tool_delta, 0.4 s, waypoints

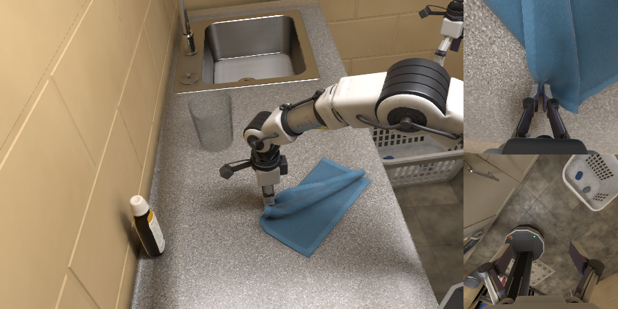R 559 705 1074, 0 100 0, 70 0 72, 96. L 1 782 655, -1 100 2, 11 2 -99, 6. Camera 803, -8 69 72, 99 11 0

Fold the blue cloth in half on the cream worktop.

R499500499500500500500 L514540436525489459501
